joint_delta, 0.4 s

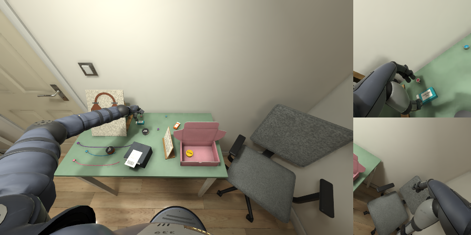R joints 54 126 -31 112 120 -69 1, 330 -493 526, 0 0 -100, 100 0 0, 96, tips 15 -12 123, 23 106 124, 6 106 125, -10 40 67, -22 39 60. L joints 65 47 -92 65 41 -28 57, 686 376 82, 14 1 -99, -98 -12 -14, 49, tips 15 -15 124, 23 -79 125, 6 -79 125, -10 -40 66, -21 -39 60. Torso joints 822. Base. Head 8 47. Camera 130 11 713, 68 9 -73, 14 -99 0

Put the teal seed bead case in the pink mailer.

R499500501500500500500500t500500500i500500500m500500500r500500500l500500500 L491493504489488506507499t500500500i500500500m500500500r500500500l500500499 E499500
